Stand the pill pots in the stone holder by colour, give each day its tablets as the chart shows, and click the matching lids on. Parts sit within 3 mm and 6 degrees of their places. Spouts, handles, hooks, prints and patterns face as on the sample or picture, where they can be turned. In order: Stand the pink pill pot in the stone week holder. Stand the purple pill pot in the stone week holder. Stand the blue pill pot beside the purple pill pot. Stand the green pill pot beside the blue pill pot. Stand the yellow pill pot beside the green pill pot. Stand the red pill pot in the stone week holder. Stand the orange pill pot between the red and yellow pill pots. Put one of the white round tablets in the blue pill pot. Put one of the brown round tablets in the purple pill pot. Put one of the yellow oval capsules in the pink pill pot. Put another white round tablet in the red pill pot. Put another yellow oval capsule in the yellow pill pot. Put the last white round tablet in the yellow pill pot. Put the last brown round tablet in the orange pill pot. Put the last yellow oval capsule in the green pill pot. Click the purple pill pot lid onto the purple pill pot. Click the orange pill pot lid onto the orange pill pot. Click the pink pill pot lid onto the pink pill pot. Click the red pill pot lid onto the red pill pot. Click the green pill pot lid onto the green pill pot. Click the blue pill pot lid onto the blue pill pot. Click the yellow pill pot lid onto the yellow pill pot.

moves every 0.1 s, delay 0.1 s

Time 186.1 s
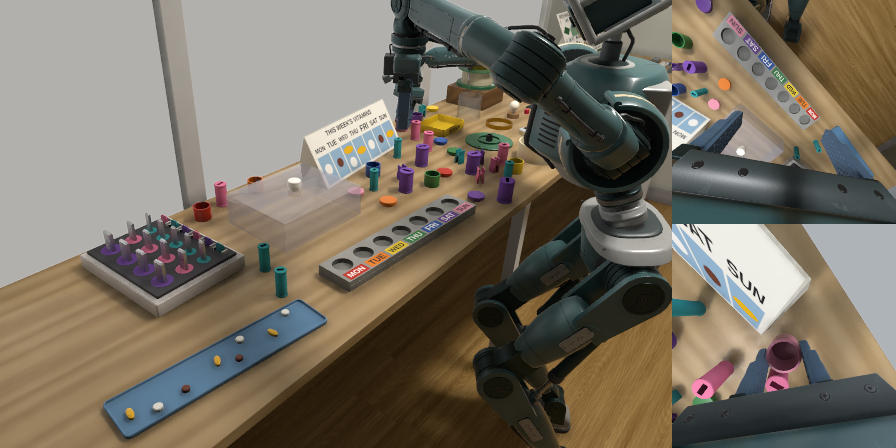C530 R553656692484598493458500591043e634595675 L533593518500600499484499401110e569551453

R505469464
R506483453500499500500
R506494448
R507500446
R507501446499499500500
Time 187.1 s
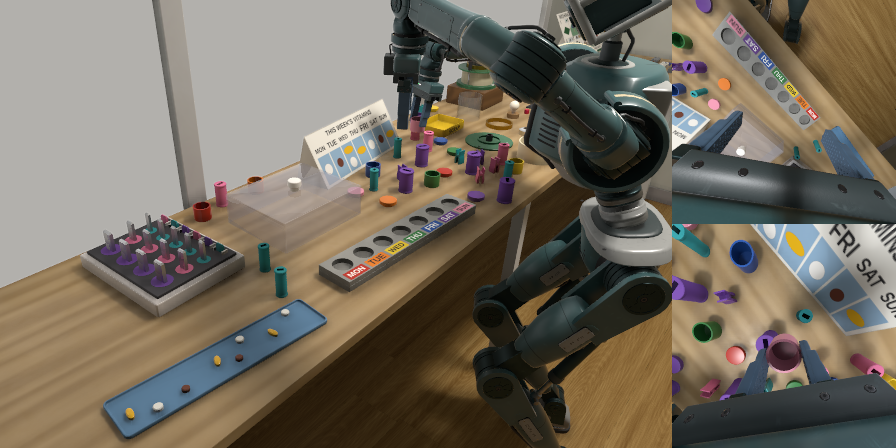C530 R560642644484598493457500590043e639593675 L533593518500600499484499401110e569551453

R507500445
R507501446499499500500
R506500446499499500500
R506500446
R507500445500499500500
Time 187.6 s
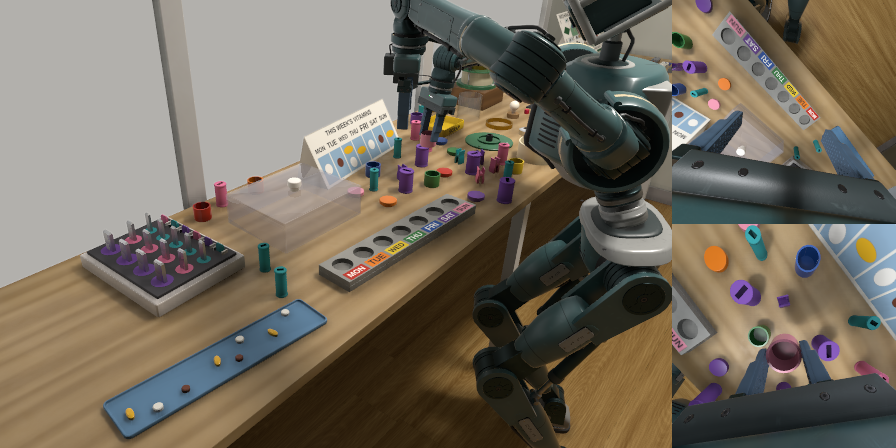C530 R565642614484598493455500589043e625591673 L533593518500600499484499401110e569551453

R507500445e453493481
R507500446499499500500e452492475
R507502446499499500500e451495470
R507506447e452498466
R507512448e454500462
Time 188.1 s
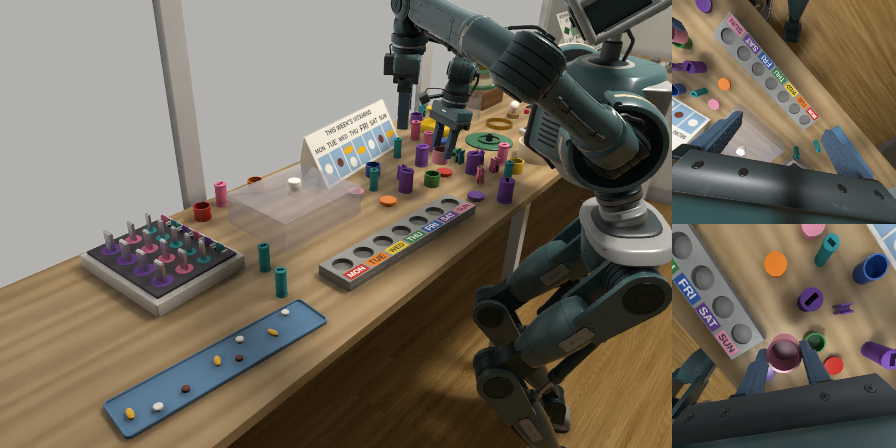C530 R569642585485599492454500589043e599588661 L533593518500600499484499401110e569551453

R506517453500499500500
R504519468
R502517485
R501512495
R500507498
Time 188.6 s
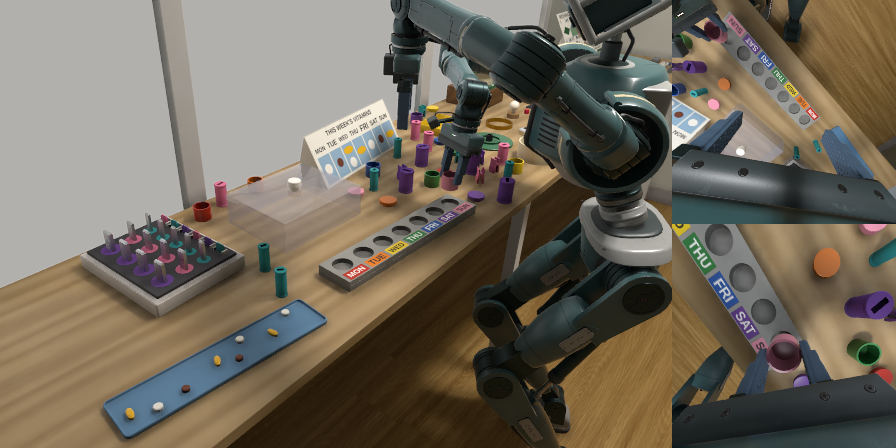C530 R572650566485599493453500588043e582591645 L533593518500600499484499401110e569551453

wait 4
R500500500
hold
hold
R502507500
R503515500
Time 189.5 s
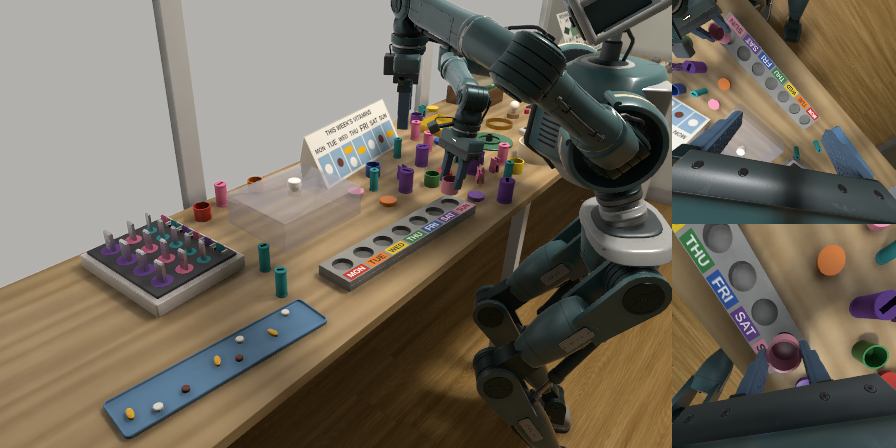C530 R572652565485599492453500588043e581592644 L533593518500600499484499401110e569551453

R503517500
R502516500
R501513500
R500510500
R500508500
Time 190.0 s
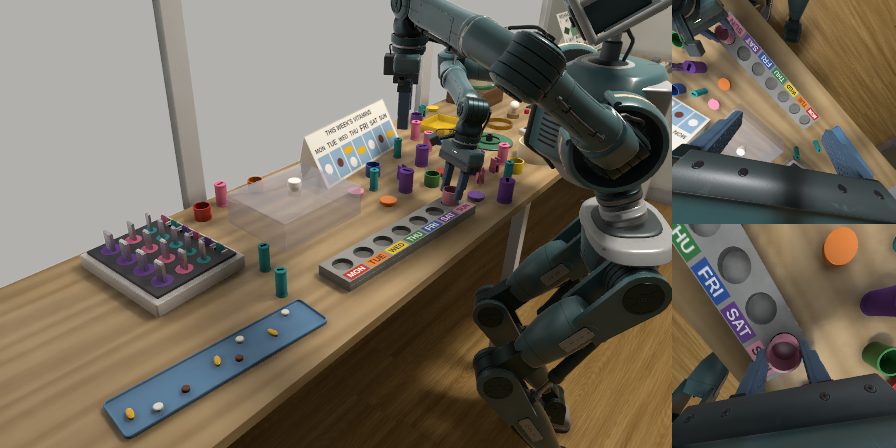C530 R573660565485599492453500588043e581597644 L533593518500600499484499401110e569551453

R500507500
R500504500
hold
hold
R500501500500500499511
hold
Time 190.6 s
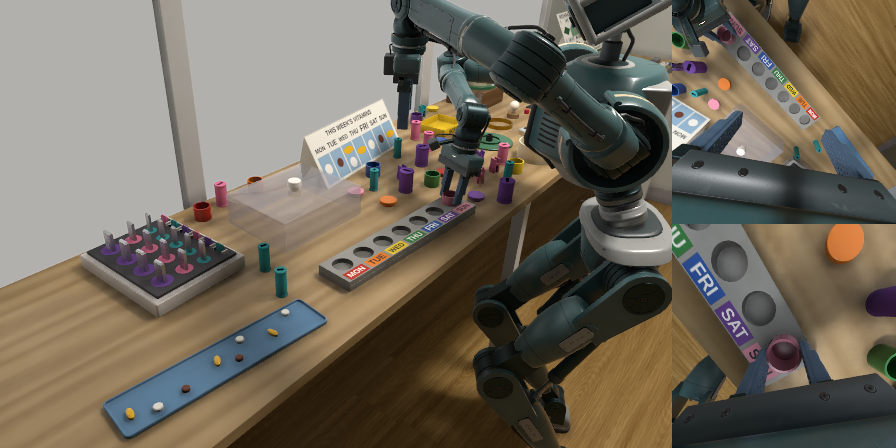C530 R573663565485599492453500588043e581599644 L533593518500600499484499401110e569551453

R500501500500500500500
hold
hold
hold
R500486500500499500500
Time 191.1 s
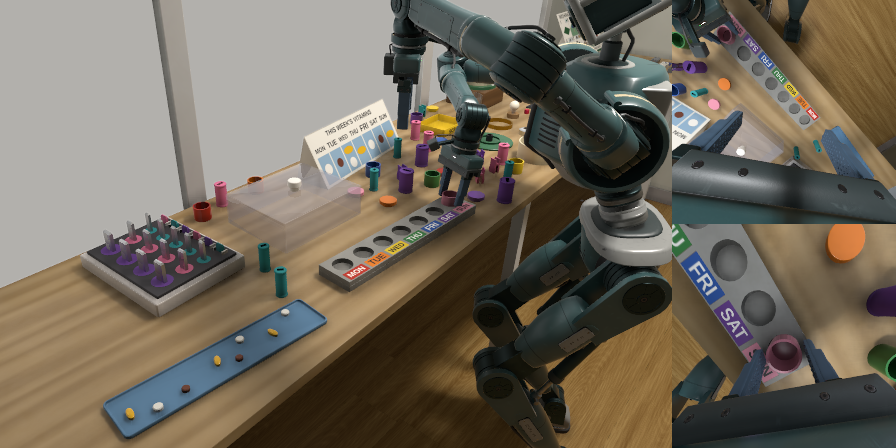C530 R573663565485599492453500588054e581599644 L533593518500600499484499401110e569551453

R500474503500498500500
R500473520501495499500
R500479539502491497500
R500486550502489497500
R501493553502489497500e549493541
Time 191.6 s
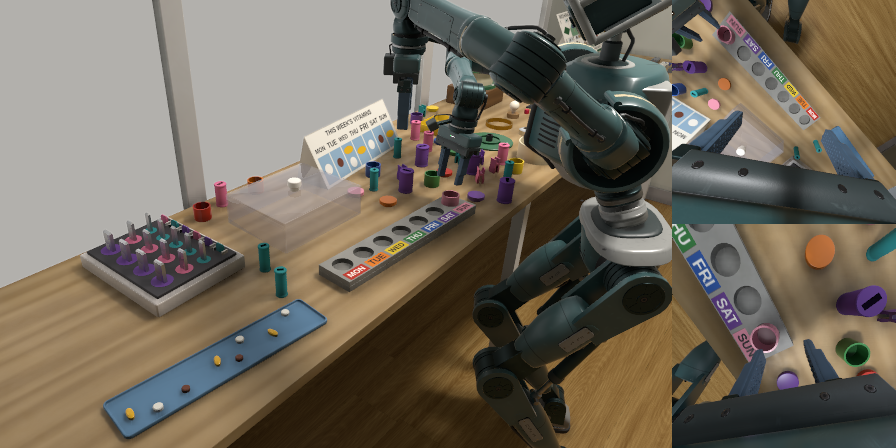C530 R573652576488599492444500583054e588593652 L533593518500600499484499401110e569551453

R501497554502489497500e550496534
R500499554502489497500e551500530
R500500555503488497500e549502524
R501501555503488497500e546502518
R501500554503489498500
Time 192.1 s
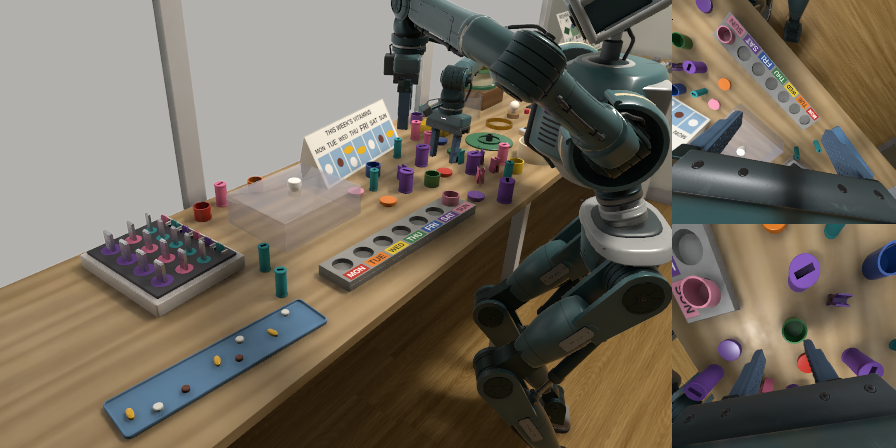C530 R573651605494600494428500570054e615592670 L533593518500600499484499401110e569551453

R501500554503489498500
R500500554503488498500
R500500555503488498500
R500500555503488498500
R500500554503488498500
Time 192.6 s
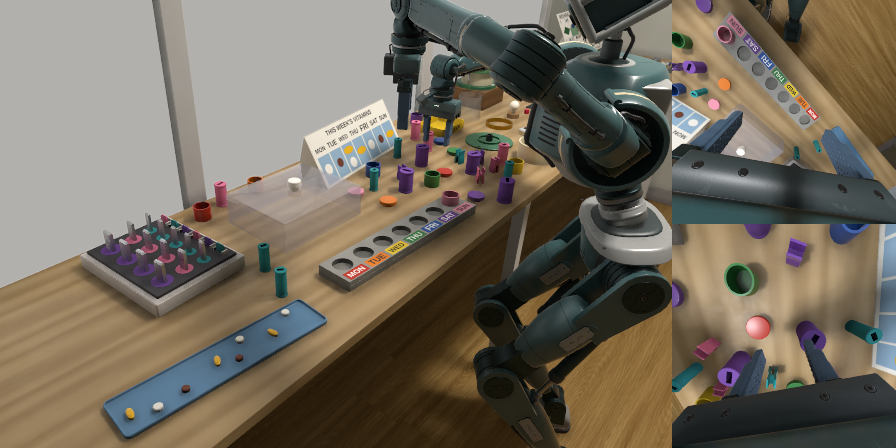C530 R573651634499600498415500553054e636593675 L533593518500600499484499401110e569550453

R500500554503488498500
R501500555504488498500
R500500554504489499500
R499500554503489499500
R500500554503488499500
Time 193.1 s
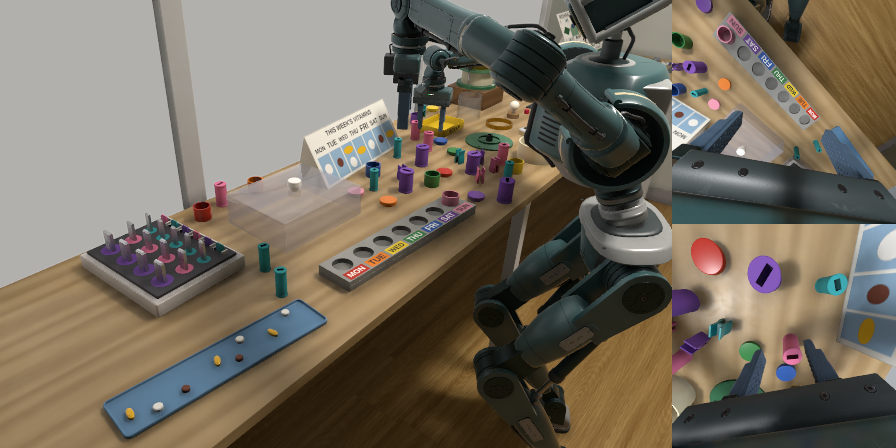C530 R572651663501600503406500534054e645593675 L533593518500600499484499401110e569550453

R500500555504488499500
R500500554504488499500
R499499553503488499500
R499499554503489500500
R499500554504489500500
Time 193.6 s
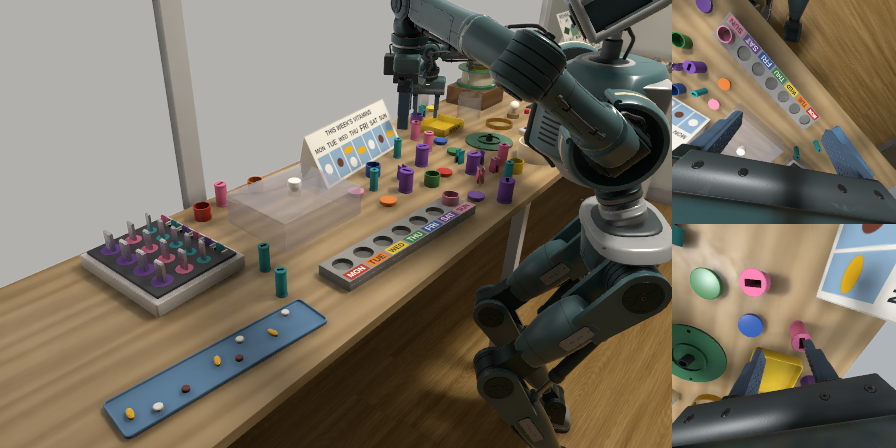C530 R572651693502600509401500513054e645594675 L533593518500600499484499401110e569550453

R499501554504488500500
R498502554504488500500
R498505553504488500500e478498499 Le501500500
R498508550503489500500
R498508537503492501500
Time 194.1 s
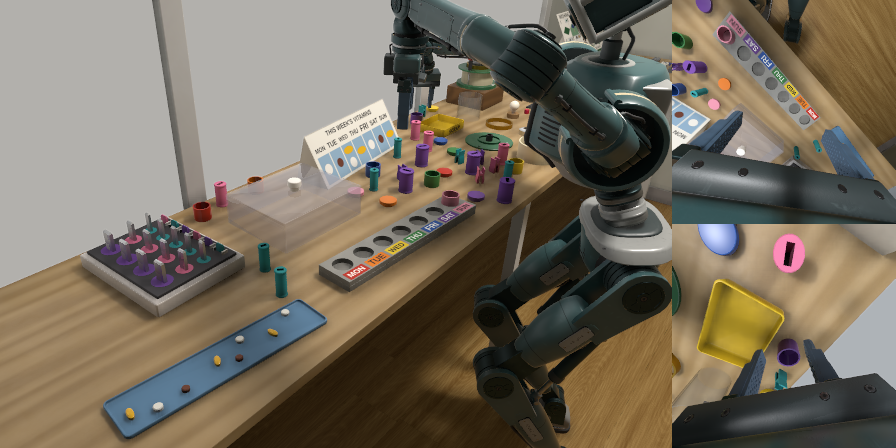C530 R571652722499599515400500492054e637594675 L533593518499600499484499401110e569550453

R499510520502495500500
R499508509
R498505504501499500500
R499502502
hold
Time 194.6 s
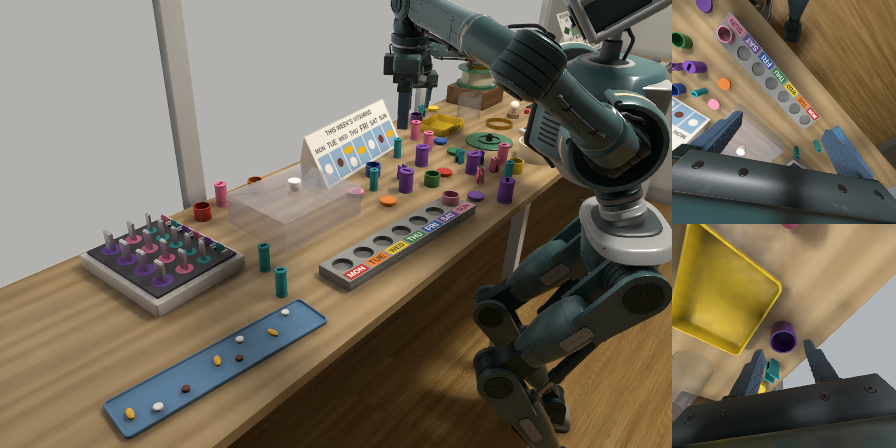C530 R570656730498599517401500486054e630595674 L533593518500600499484499401110e569550453

hold
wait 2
R500507502
R500515504
R500520503
R500520501
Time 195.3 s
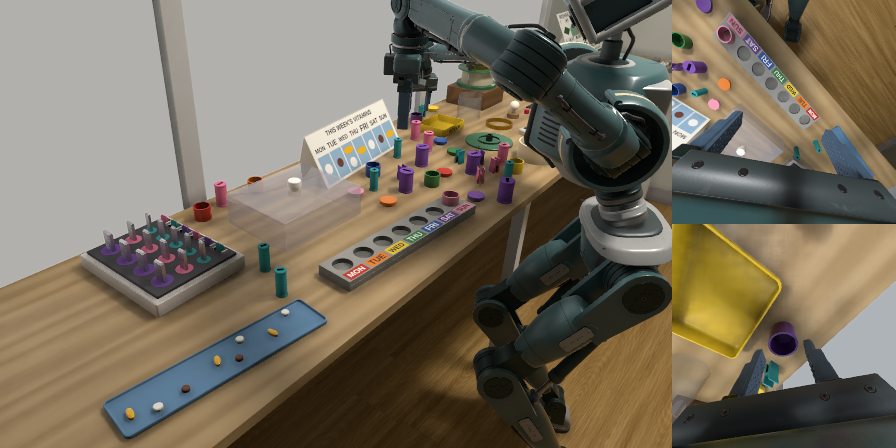C530 R570660732498599517401500486054e629596674 L533593518500600499484499401110e569550453

R500515500
R500510500500500501500
hold
hold
hold
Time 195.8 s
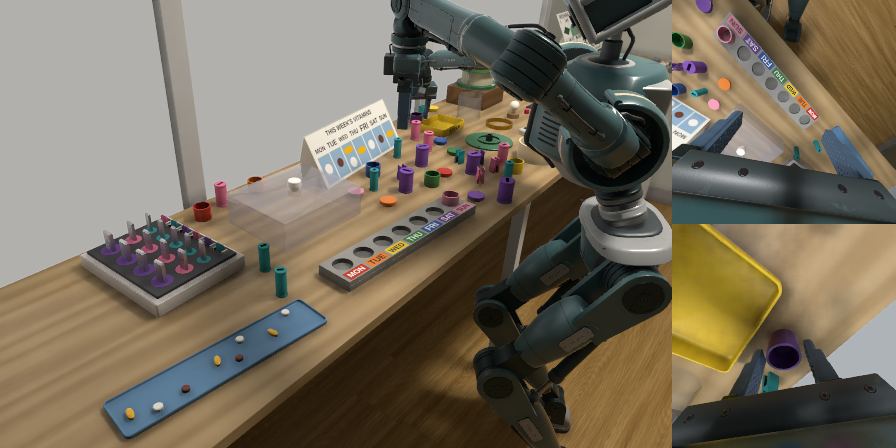C530 R570666732497599517401500486054e627598674 L533593518500600499484499401110e569550453

R500500500500500500478
hold
hold
hold
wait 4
R500487499
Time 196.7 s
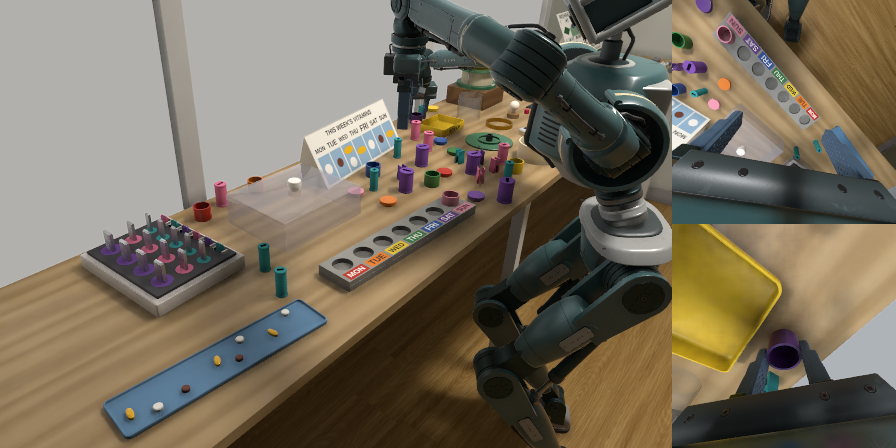C530 R570666732497599517401500486042e628598674 L533593518500600499484499401110e569550453

R500472495
R499463484500501500500
R498462471
R497469459500502500500
R497479451
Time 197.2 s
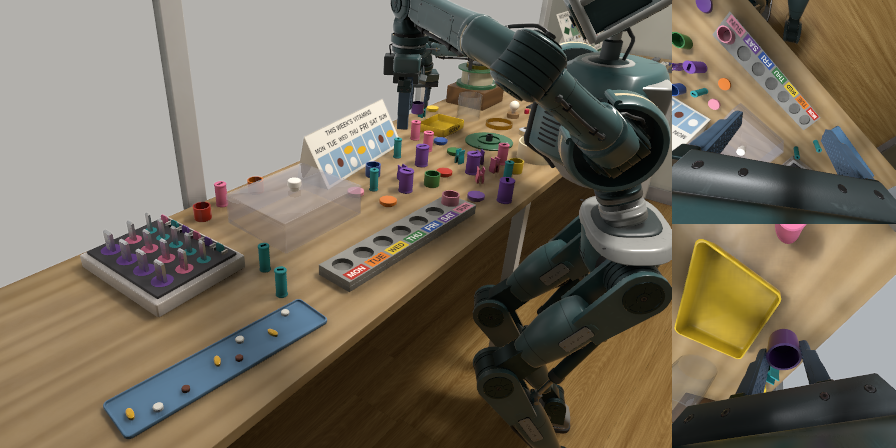C530 R570652725497598517401500486042e635594675 L533593518500600499484499401110e569550453

R497489447
R496495445499502500500
R496499444
R497501444499502499500
R496501443
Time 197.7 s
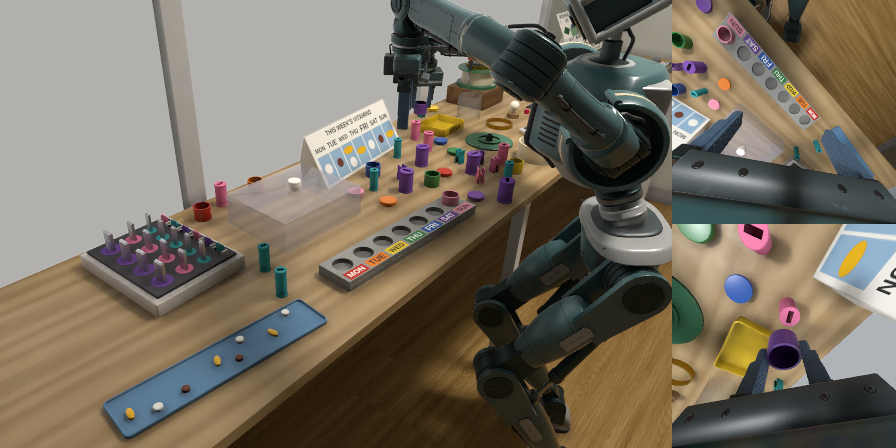C530 R569646697497598518401499489042e644593676 L533593518500600499484499401110e569550453

R496502444499501500500
R496502443499501500500
R496501443500502500500e486497500 Le501500500
R496500444e482496499
R496500445499501500500e479497499
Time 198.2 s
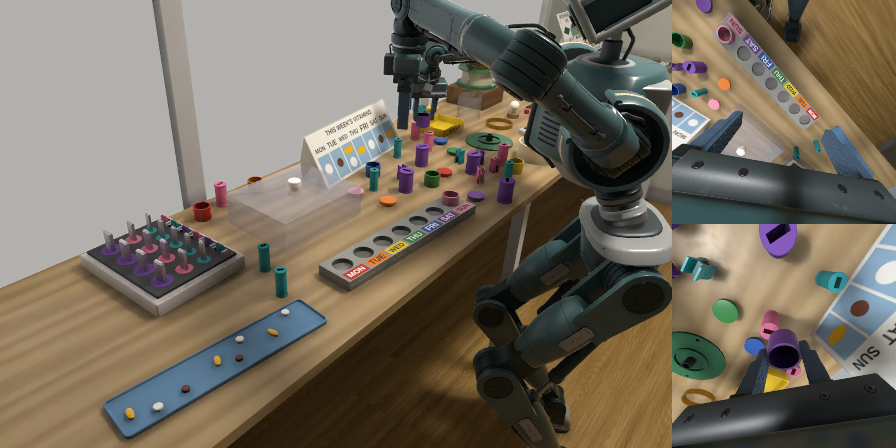C530 R567646667498598518400500492042e641593675 L533593518500600499484499401110e569550453

R496501444499502499500e474496498
R496500444e468496496
R496500444500501500500e464496493
R497500444499502500500e461495490
R496500445e460495488
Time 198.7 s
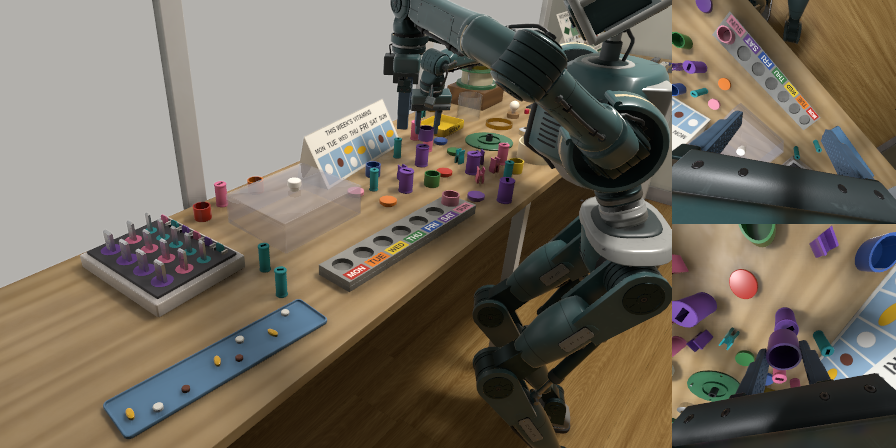C530 R566646637499598518400500495042e626591673 L533593518500600499484499401110e569550453

R496500444499501501500e456497483
R496500444500501501500e455496480
R496500444500502500500e453496475
R496501445e453497469
R496500445499502500500e456498466
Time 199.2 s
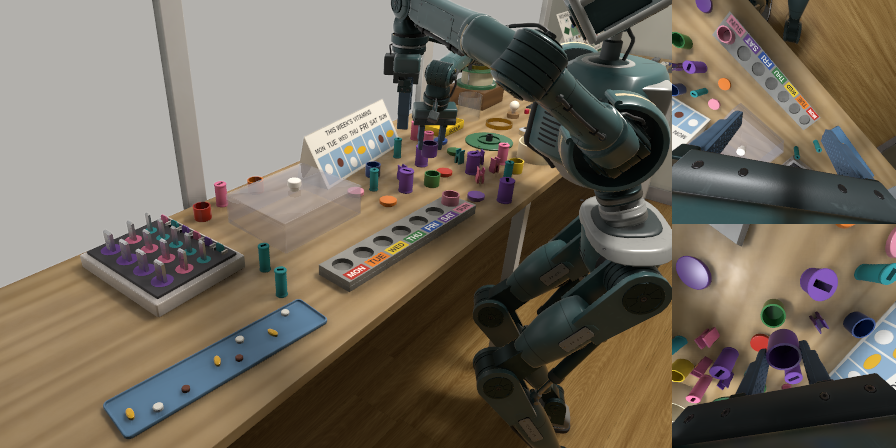C530 R565646607499598518400500497042e602588663 L533593518500600499484499401110e569550453

R497500445e459497462
R497500444499501500500
R497501444500501500500
R496502444500502501500
R497505445
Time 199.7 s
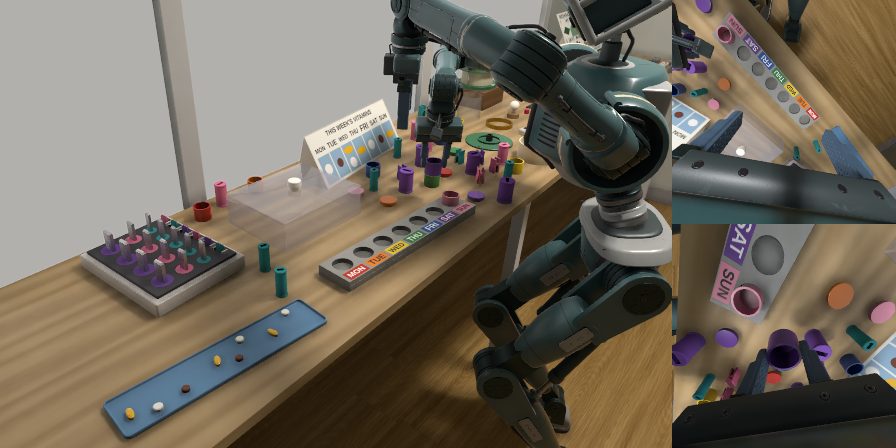C530 R563646578500598518400500500042e579587641 L533593518500600499484499401110e569550453

R497507449499501500500
R498510462499501500500
R498511478
R499508490
R499504496
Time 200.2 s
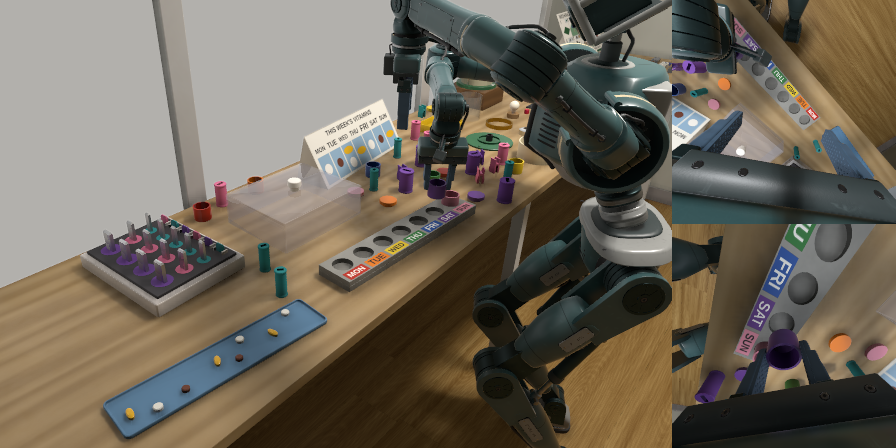C530 R562650555501598518400500503042e569590620 L533593518500600499484499401110e569550453

R500502498
hold
hold
hold
hold
R499507500
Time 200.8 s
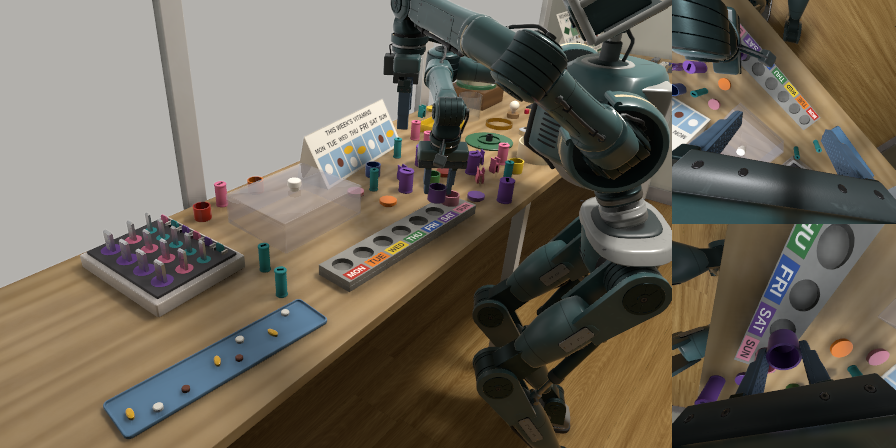C530 R562652554500598517400500502042e569591619 L533593518500600499484499401110e569550453

R499515500
R500519500
R501517500501500500500
R500513499
R500511500
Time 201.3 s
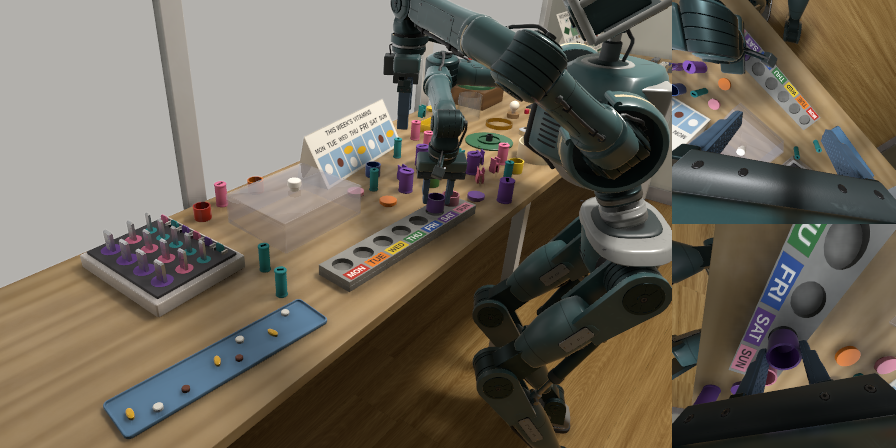C530 R562659554501598518400500503042e569594618 L533593518500600499484499401110e569550453

R500509500
R500507500
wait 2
R500501500
hold
R500501500500500500512
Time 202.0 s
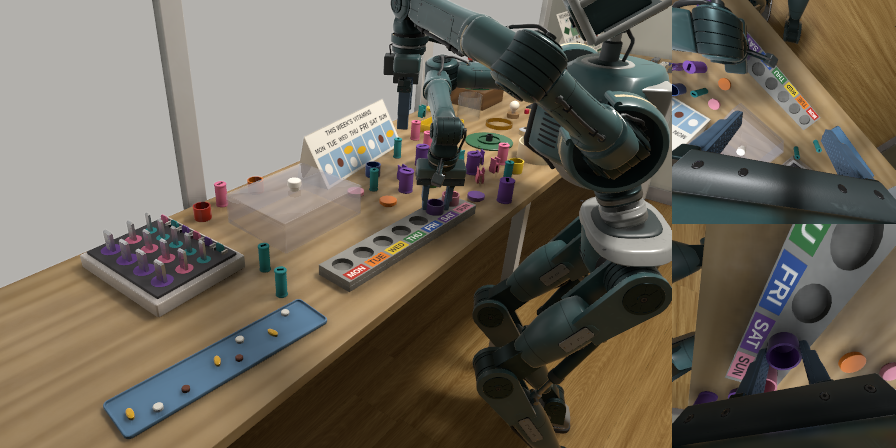C530 R562663554500598518400500502042e569597618 L533593518500600499484499401110e569550453

hold
hold
hold
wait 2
R500486500 L498507489500499500500
R498473504499500500500 L497515476500498500500
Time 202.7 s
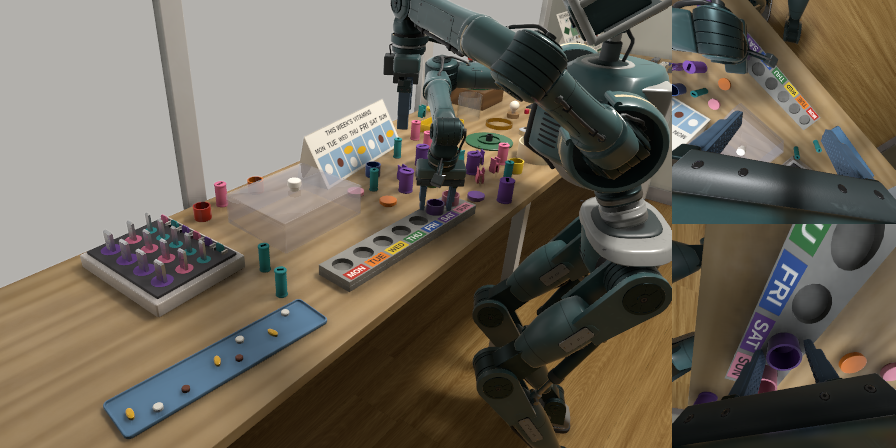C530 R562663554501598518400500502054e569597618 L533593518500600499484499401110e569550453

R490471518498500500500 L498522463500496500500
R481478535497500500500 L500527458500496500500
R475486545496500500500 L504529456500495500500
R474493548496500499500 L508530456500495500500
R474497549497500500500 L513530457500495500500e524524463
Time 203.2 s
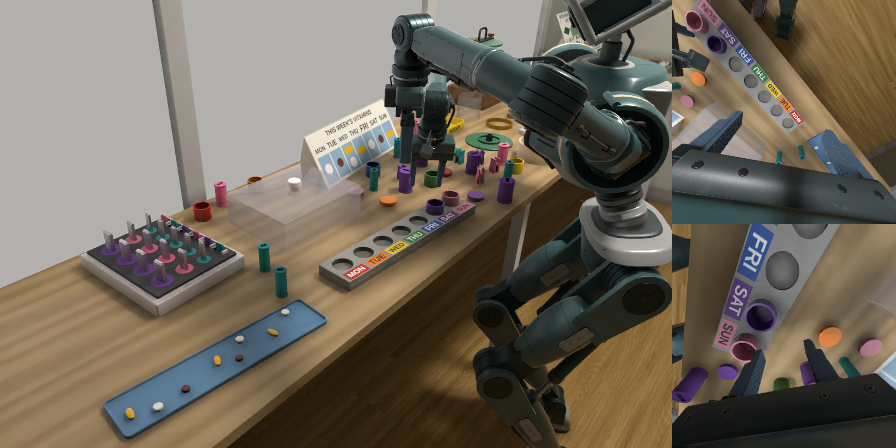C530 R555651566500599514400500502054e574591631 L533605500500600499491499400110e574560437

R474499549497500500500 L517531459500495499500e527524465
R474500549497500500500 L520533463500495500500
R474501548497501500500 L519535469500496500500
R474502549497501500500 L514532479500497500500
R474502548496500501500 L508524489500498499500
